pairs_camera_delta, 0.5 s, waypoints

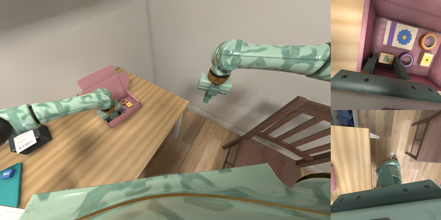R 185 -48 500, 0 54 84, 96 24 -15, 0. L -301 39 658, -14 42 90, 71 -58 39, 48. Base. Head -6 57. Camera 602, 0 -55 -83

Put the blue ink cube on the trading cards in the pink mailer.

R: position x=+0 y=+0 z=+0 grip=+1 | L: position x=-52 y=-14 z=-86 rotation rx=-0.2 ry=-3.8 rz=-5.8 | base forward=+0 left=+0 turn_left=+0.0
